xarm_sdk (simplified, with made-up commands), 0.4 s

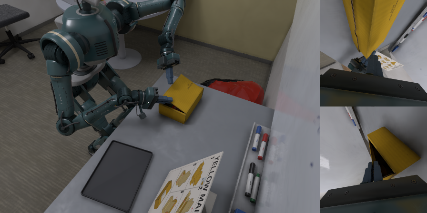R 497 -70 848, 73 62 -29, -36 -2 -93, 4. L 464 0 895, 47 -64 -61, 76 -4 64, 0. Base. Camera 773 -712 1531, -31 62 -72, 88 47 3
right.set_servo_cartesian([496.6, -70.0, 847.7, -107.1, 12.1, -53.3])
right.set_gripper_position(30)
left.set_servo_cartesian([464.0, -0.2, 895.5, 133.3, 27.8, 60.4])
left.set_gripper_position(0)
base.move(0.0, 0.0, 0.0)

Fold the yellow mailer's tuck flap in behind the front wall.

right.set_servo_cartesian([496.2, -70.9, 846.7, -107.3, 12.5, -53.4])
right.set_gripper_position(138)
left.set_servo_cartesian([490.4, 25.7, 870.2, 147.6, 33.5, 67.5])
